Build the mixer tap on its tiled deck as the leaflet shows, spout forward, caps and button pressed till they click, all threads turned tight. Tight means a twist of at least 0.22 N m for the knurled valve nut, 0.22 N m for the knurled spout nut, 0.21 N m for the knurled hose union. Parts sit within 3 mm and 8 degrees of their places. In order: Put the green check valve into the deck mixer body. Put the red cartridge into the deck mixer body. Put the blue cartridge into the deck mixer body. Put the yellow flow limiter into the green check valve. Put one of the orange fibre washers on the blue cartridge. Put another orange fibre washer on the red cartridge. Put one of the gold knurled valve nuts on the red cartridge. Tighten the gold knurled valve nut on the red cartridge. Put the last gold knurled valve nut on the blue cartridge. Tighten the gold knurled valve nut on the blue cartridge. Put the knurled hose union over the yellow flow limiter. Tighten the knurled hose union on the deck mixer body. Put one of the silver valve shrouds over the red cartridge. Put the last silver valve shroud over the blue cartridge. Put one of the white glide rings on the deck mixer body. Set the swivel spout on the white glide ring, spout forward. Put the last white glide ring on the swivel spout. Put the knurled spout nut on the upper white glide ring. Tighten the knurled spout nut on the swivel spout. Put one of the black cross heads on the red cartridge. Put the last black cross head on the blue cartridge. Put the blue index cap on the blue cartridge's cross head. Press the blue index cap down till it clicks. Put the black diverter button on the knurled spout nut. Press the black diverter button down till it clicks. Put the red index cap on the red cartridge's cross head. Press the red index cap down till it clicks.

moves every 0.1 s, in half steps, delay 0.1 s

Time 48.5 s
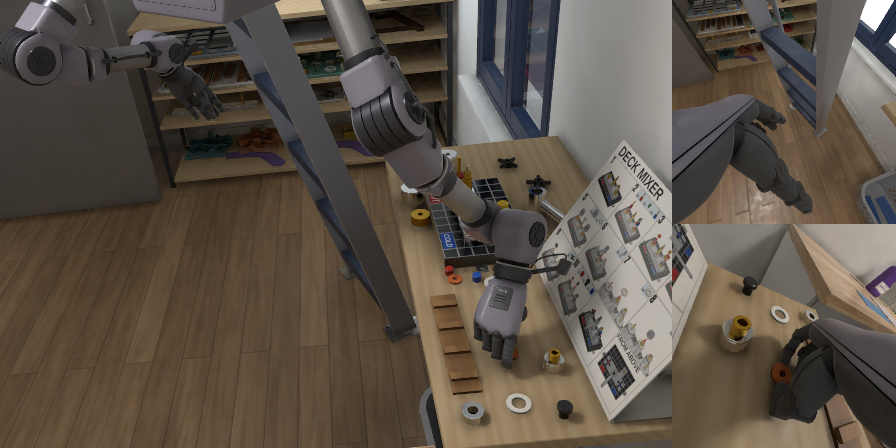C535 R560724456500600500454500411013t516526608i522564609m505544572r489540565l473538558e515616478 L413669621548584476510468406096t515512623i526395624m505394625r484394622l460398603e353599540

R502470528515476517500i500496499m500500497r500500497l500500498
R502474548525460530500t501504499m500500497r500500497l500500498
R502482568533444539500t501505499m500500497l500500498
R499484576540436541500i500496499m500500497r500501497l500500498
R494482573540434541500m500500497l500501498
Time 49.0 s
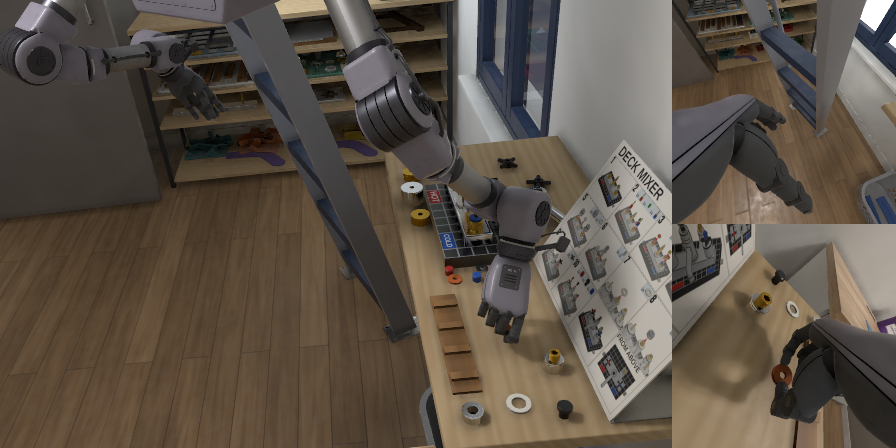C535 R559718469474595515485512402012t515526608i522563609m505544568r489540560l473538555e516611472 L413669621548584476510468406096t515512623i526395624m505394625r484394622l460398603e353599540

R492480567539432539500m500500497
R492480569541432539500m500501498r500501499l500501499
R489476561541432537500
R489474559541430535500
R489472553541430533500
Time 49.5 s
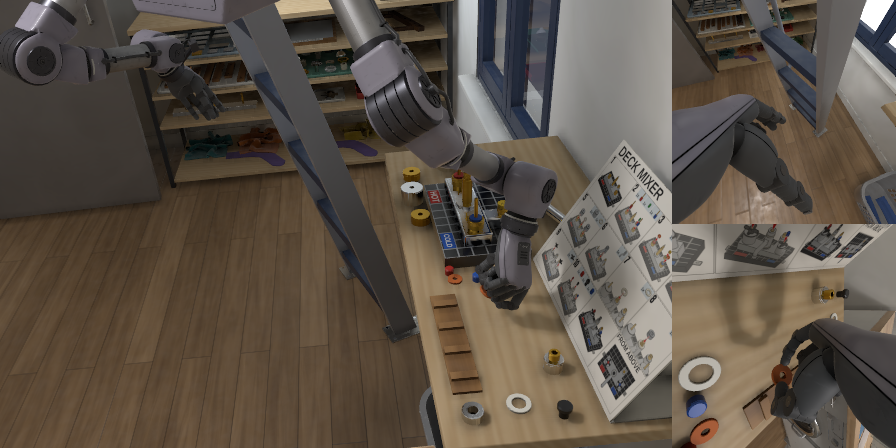C535 R554711486433572516533549419013t515526609i522563610m505545564r488542558l473539553e520610472 L413669621548584476510468406096t515512623i526395624m505394625r484394622l460398603e353599540

R488472551541430533500
R488470545543430530500
R490468543545430528500
R491468539545428528500
R493470537542430526500
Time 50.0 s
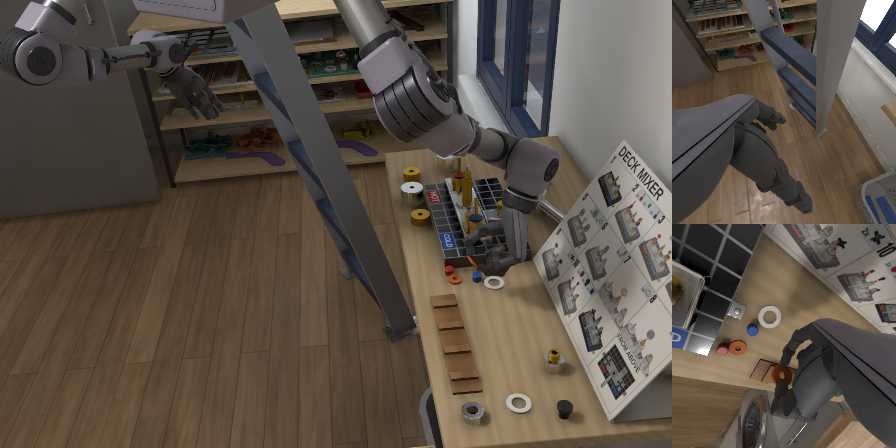C535 R550702497414549488550582474013t515526609i522563610m505545564r488542558l473539553e524608473 L413669621548584476510468406096t515512623i526395624m505394625r484394622l460398603e353599540

R493470533542430524500
R494470529544428522500
R498472528546428522500
R500474528544430522500
R500476526544430520500
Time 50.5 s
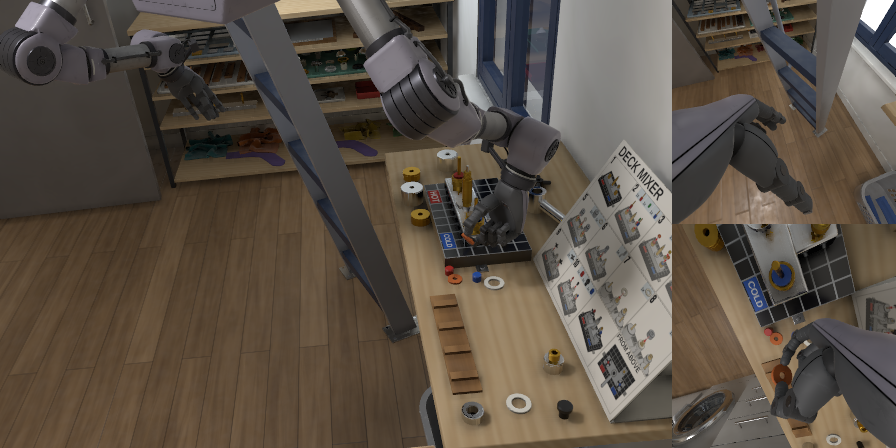C535 R549694504425543450527589537013t515526609i522563610m505545564r488542558l473539553e527608475 L413669621548584476510468406096t515512623i526395624m505394625r484394622l460398603e353599540

R502476524546430518500
R506478526548428518500
R508480525548430518500
R506482528548430516500
R508484527547430514500
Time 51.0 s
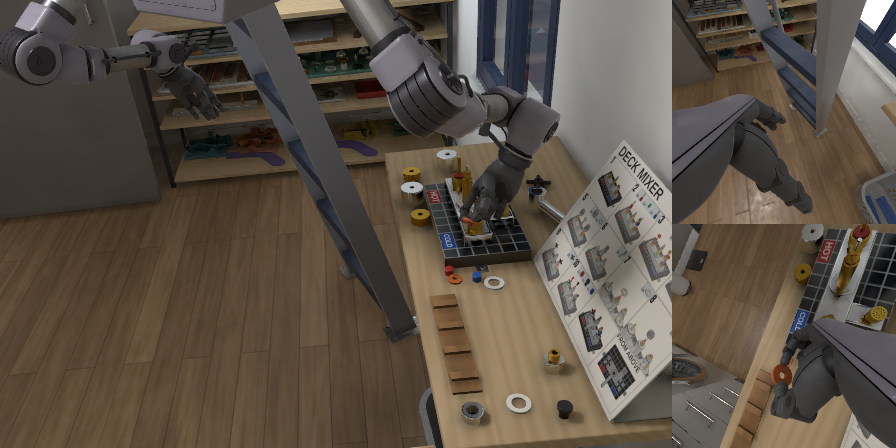C535 R552689511459561432471562573013t515526609i522563610m505545564r488542558l473539553e530608477 L413669621548584476510468406096t515512623i526395624m505394625r484394622l460398603e353599540

R509486529549428514500
R511488531549430514500
R511490533549432512500
R511490537551428512500
R507492538551430512500
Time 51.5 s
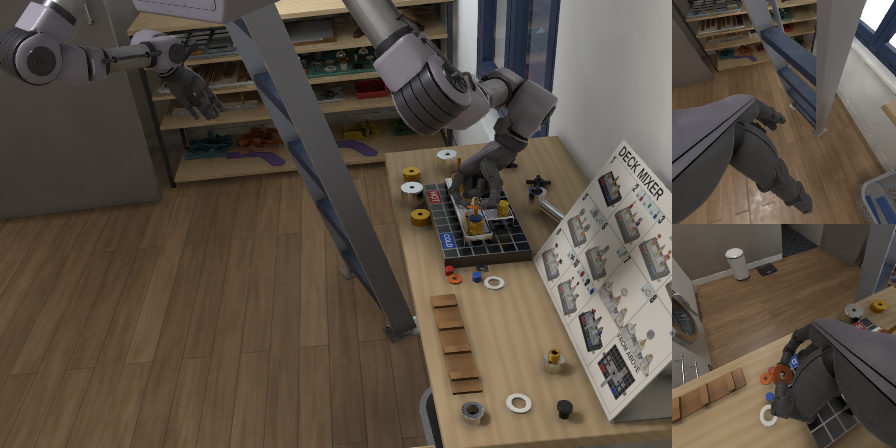C535 R556687521491586449421525556013t515526609i522563610m505545564r488542558l473539553e531609480 L413669621548584476510468406096t515512623i526395624m505394625r484394622l460398603e353599540

R507494540551430512500
R508498542551432510500
R508502543551434508500
R505512538545444506500
R503520530537456505500
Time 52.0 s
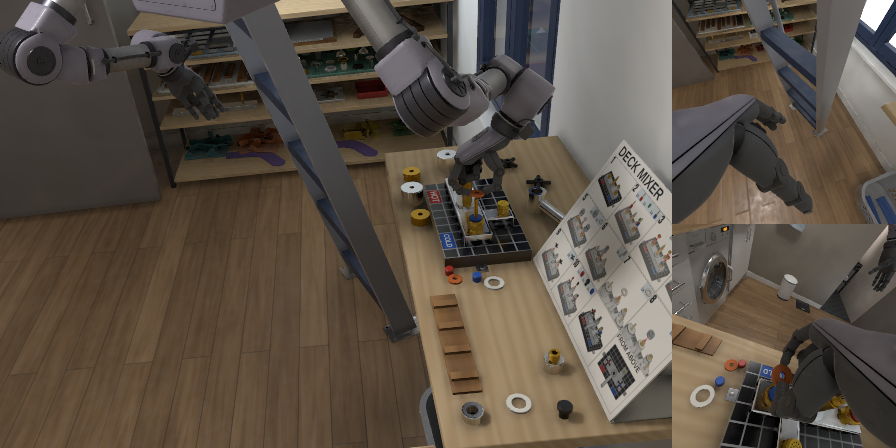C535 R558687533501600491400501506013t515526609i522563610m505545564r488542558l473539553e531613484 L413669621548584476510468406096t515512623i526395624m505394625r484394622l460398603e353599540

R500518518520476502500
hold
hold
R502498500500500500500t502505498r500501499l500501499
hold
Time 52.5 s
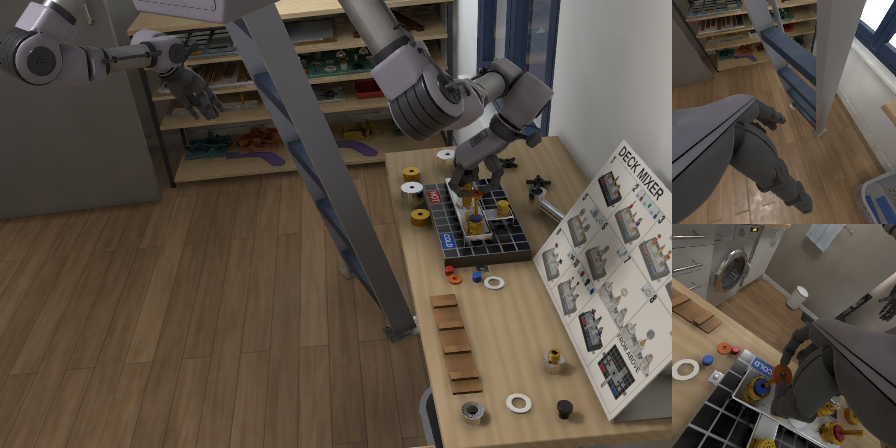C535 R558689536500600500400500496013t515526609i522563610m505545564r488542558l473539553e530615486 L413669621548584476510468406096t515512623i526395624m505394625r484394622l460398603e353599540

hold
R502502496
R503504494
R504506496
R502508500
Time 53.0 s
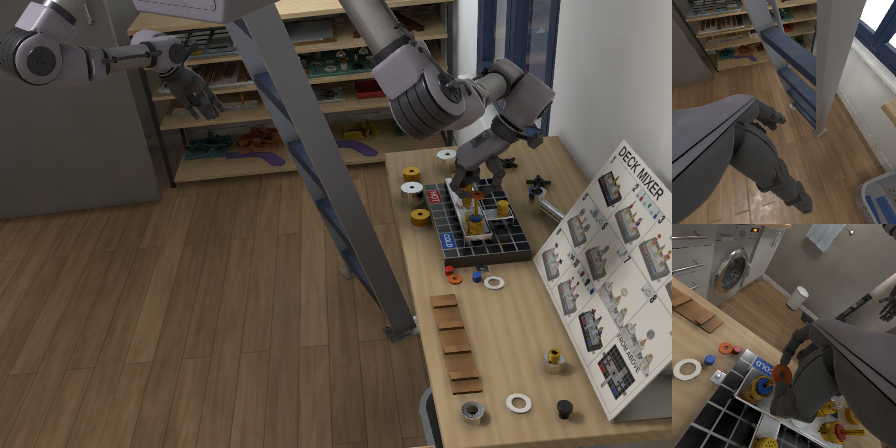C535 R558690535500600500400500495013t515526609i522563610m505545564r488543557l472540552e530615486 L413669621548584476510468406096t515512623i526395624m505394625r484394622l460398603e353599540

R500514502
R498516500
R498512500
hold
hold
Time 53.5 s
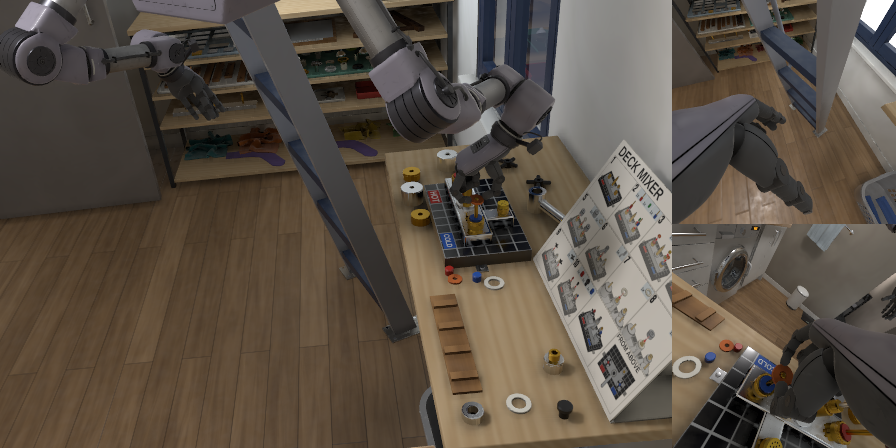C535 R558693535500600500400500496013t516527608i522563610m505545564r488543557l472540552e529617488 L413669621548584476510468406096t515512623i526395624m505394625r484394622l460398603e353599540

hold
R500516498t501502499i500498499
R500532498t500499500i500499500
R500540500i500501500
R500536502t500499500
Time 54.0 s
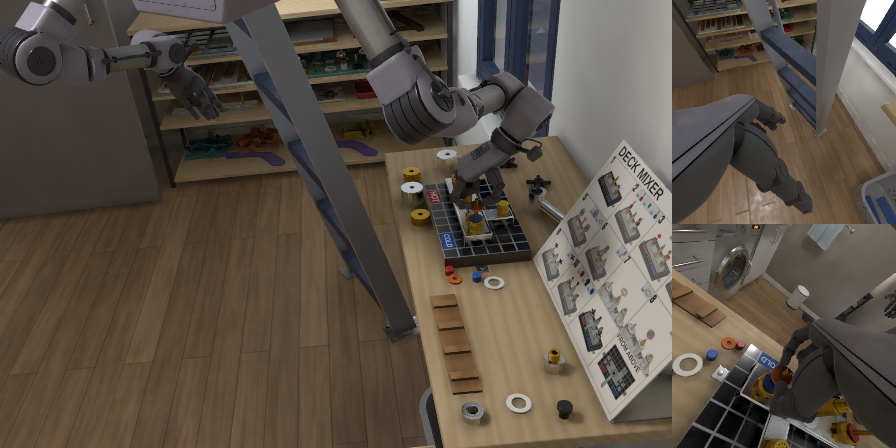C535 R558697535500600500400500496013t516526608i522563610m505545564r488543557l472540552e527619490 L413669621548584476510468406096t515512623i526395624m505394625r484394622l460398603e353599540

R500528502t500498500i501503500m500500501r500500501l500500501
R500518502t500497500i501505500m500499503r500499503l500499502
Rt500494500i501508500m500499505r500498504l500499504
R500498498t500494501i501507500m500500506r500499505l500499504
R500480498500498500500t500496500m500500506r500499505l500499504
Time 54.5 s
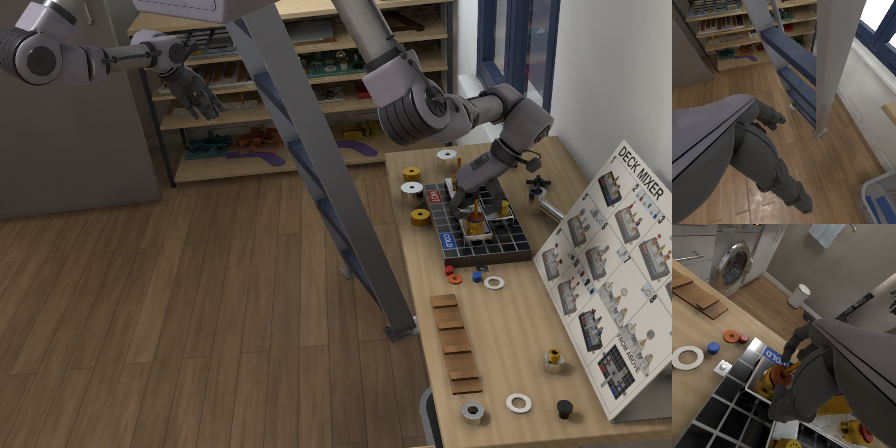C535 R558702535500600500400500495022t516520608i523571610m505544569r489541561l473539555e525622495 L413669621548584476510468406096t515512623i526395624m505394625r484394622l460398603e353599540

R497464494500496500500t500499500i500502500r500499504l500499503
R484460473500490500500m500500503r500499503l500499503
R467470449500482500500
R458502433500476500500m500500501r500500501
R456530430500474500500
